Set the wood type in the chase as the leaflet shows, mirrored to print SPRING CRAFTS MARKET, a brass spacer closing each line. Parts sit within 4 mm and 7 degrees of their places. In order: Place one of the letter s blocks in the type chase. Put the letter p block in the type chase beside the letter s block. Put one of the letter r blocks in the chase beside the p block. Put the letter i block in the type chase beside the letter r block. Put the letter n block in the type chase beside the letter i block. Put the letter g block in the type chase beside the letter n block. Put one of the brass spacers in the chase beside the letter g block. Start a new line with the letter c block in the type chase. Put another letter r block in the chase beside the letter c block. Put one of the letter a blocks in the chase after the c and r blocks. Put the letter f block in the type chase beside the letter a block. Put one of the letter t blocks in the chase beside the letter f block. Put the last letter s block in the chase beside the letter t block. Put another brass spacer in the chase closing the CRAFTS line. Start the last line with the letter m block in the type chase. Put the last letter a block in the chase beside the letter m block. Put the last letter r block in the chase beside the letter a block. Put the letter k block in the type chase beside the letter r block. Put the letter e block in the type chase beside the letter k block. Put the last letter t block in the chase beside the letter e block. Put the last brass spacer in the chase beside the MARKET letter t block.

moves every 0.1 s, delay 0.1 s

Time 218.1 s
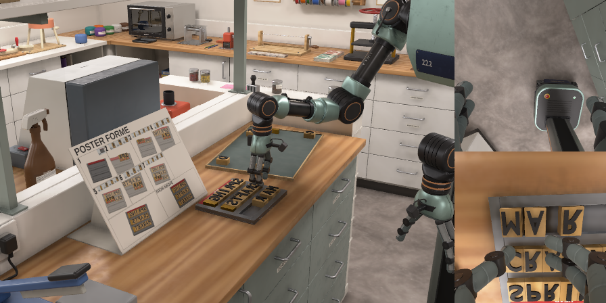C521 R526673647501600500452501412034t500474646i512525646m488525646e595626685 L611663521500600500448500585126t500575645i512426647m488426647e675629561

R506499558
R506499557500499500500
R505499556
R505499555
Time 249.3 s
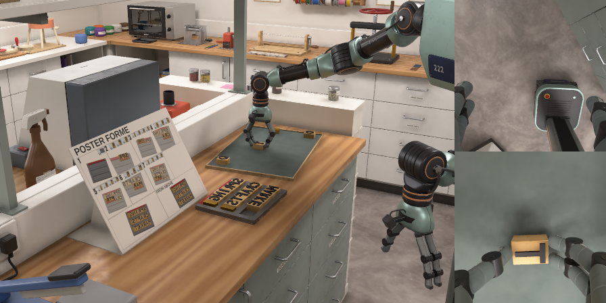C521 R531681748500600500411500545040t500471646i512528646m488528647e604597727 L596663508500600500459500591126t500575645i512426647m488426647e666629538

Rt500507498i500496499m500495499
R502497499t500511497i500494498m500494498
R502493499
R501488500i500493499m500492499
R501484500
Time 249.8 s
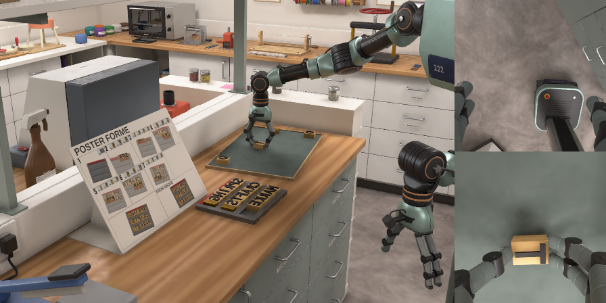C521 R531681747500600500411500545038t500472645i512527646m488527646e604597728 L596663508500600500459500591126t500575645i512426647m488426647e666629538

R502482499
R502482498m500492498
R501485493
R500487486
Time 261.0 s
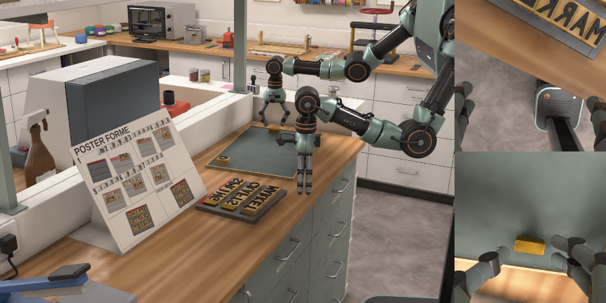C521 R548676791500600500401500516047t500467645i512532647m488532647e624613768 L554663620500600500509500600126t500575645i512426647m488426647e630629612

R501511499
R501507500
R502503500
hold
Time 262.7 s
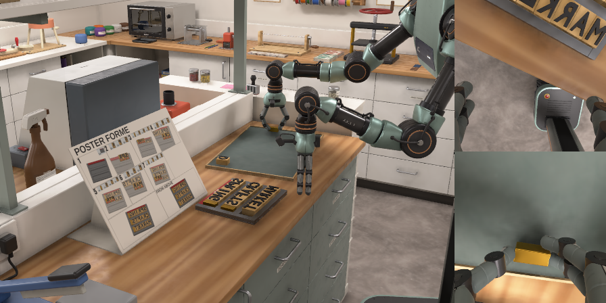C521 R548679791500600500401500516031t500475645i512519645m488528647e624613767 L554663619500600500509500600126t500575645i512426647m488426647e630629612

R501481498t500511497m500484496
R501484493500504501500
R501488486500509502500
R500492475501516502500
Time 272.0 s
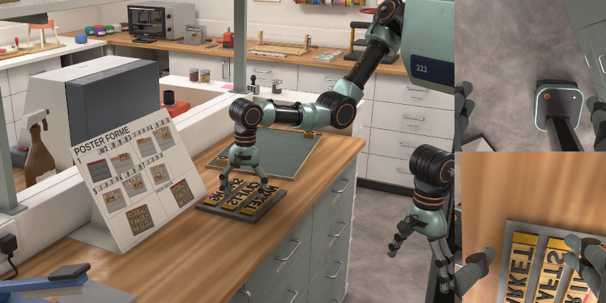C521 R510666608499600502404498528084t500449646i512550647m488550647e579618647 L601663503500600500448500585126t500575645i512426647m488426647e665629543

R479454504
R480455504
R483461503499500500500
R486468503
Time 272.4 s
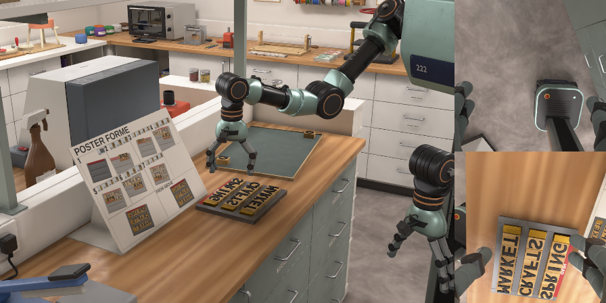C521 R501648609500600501404499528089t500446645i512553647m488553647e569609646 L600663503500600500448500585126t500575645i512426647m488426647e665629543

R491478503
R494485502
R498493501500500499500
hold
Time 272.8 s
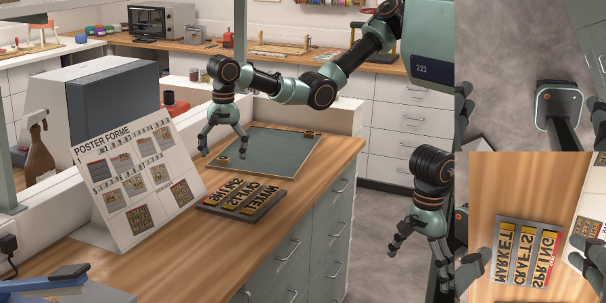C521 R496638610500600500404500528089t500446645i512553647m488553646e564603645 L601663503500600500448500585126t500575645i512426647m488426647e665629543

hold
hold
hold
hold
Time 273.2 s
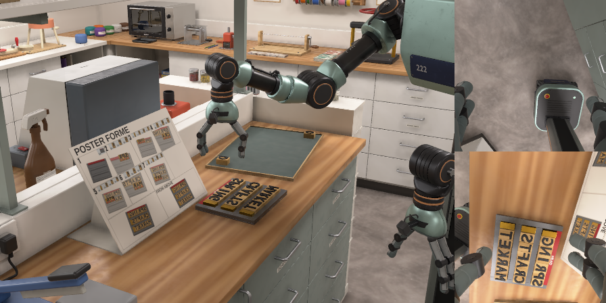C521 R496637610501600500404501528089t500446645i512553647m488553646e564602645 L601663503500600500448500585126t500575645i512426647m488426647e665629543

hold
hold
hold
hold
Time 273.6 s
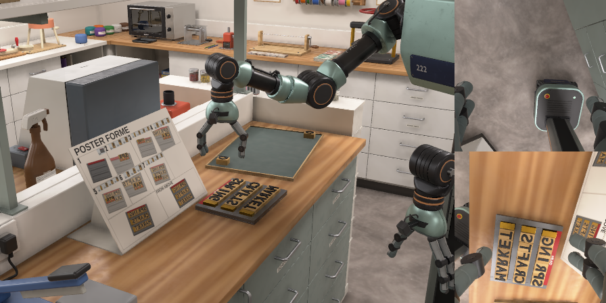C521 R496637610501600500404501528089t500446645i512553647m488553646e564602645 L601663503500600500448500585126t500575645i512426647m488426647e665629543

done
